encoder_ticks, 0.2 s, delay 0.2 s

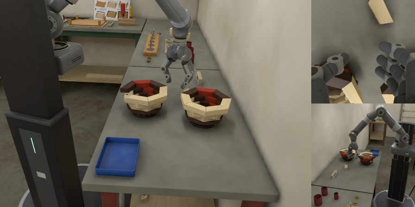R joints 53 38 -17 103 3 48 4, 274 -505 124, -1 0 -100, -9 -100 0, 56, tips 0 -40 176, 30 39 178, 0 39 178, -30 39 178. Torso joints 865. Base. Camera -795 -729 610, 83 25 -49, 31 -95 3
2654,2484,1851,3218,2084,2593,2090,56,0,-40,176,30,39,178,0,39,178,-30,39,178,865,0,0,2048

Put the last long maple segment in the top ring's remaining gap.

2682,2598,1942,3060,2015,2621,1876,56,0,-40,176,30,39,178,0,38,178,-30,39,178,865,0,0,2048
